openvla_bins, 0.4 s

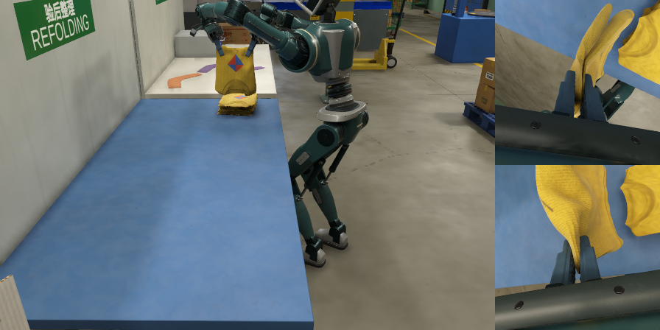R 4 -495 1884, -43 90 10, 10 -7 99, 7. L -116 -501 1891, 38 92 2, 9 -7 99, 8. Base. Camera 1477, -1 -90 -43

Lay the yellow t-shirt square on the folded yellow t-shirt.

128 128 128 128 128 128 0 128 128 128 128 128 128 18 135 121 126
